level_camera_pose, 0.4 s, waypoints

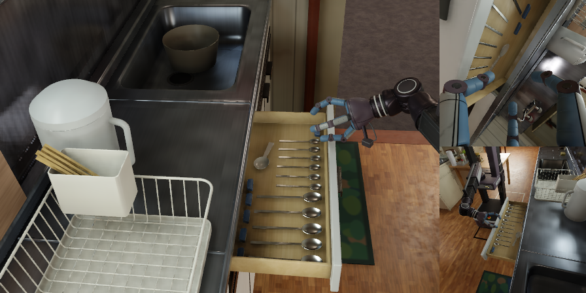R 216 836 1111, -89 43 13, -42 -90 6, 72, tips 0 -44 147, 38 22 146, -38 22 146. Camera 973, -4 62 78, 100 7 0
R554709528411543513458410506072t500500500i500500500m500500500

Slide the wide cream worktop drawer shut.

R574719516421560512441420509072m499500500
